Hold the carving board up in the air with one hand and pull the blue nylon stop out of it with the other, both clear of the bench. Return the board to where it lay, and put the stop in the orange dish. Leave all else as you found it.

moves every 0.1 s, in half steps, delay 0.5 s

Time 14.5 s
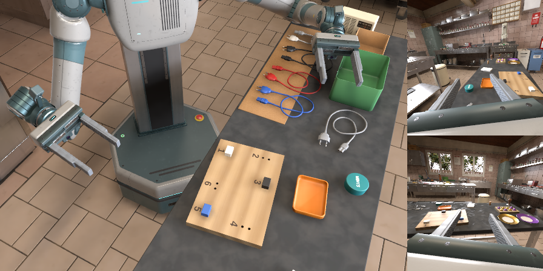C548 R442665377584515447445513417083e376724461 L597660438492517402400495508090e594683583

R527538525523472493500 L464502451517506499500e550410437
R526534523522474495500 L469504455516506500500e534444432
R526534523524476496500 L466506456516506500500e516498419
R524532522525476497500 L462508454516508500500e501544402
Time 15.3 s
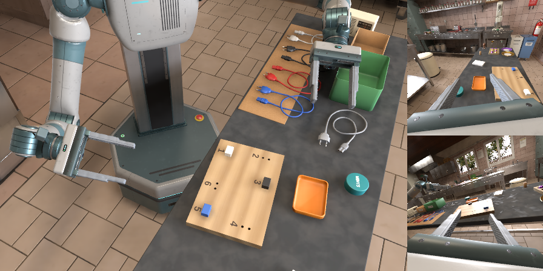C548 R452681385598517487481544413083e376723460 L585660417483538409401493515090e616657559

R525532524546480505500 L431524444528512500500
R528530524546480505500 L429528448529512499500
R528530524548480506500 L428532452528512500500
R529528525548480506500 L429534455528512500500
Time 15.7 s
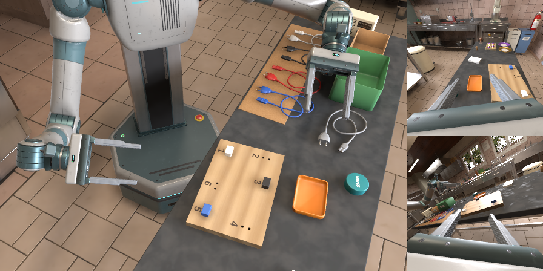C548 R457687389599517502492559420083e378722458 L578662408479547414402490518090e616665542

R529526525547480507500 L429536459528512500500
R529524525545480506500e528496477 L427538463528512500500
R529524525546480505500 L425542466526512499500
R529522525548480506500 L425544469526512499500
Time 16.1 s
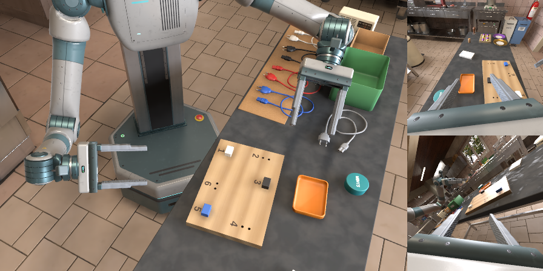C548 R461692392597516517498578437083e379721454 L568667399474559424404487523090e613669521

R532522524548480506500 L429544474524510498500
R532520524545480506500 L434542479523510500500
R530518523542482504500e511490478 L443536482519508500500
R526514518537484504500e503488479 L454528486514506499500
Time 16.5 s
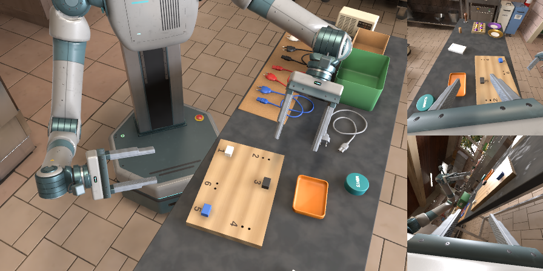C548 R467697396594512533501593463083e383720450 L555674392468571437406482528090e607670500

R518510513526488504500 L469518493510504499500
R509506508515494502500
L493502500
L497498501
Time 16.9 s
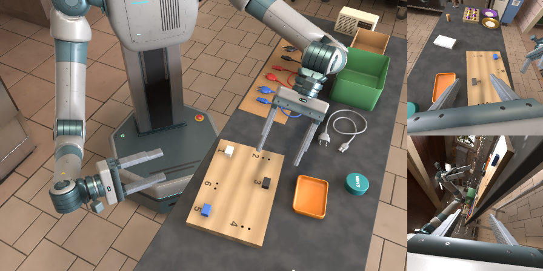C548 R471701399589505544501599485083e386720448 L546680388465578448407479530090e602671490

hold
hold
hold
hold
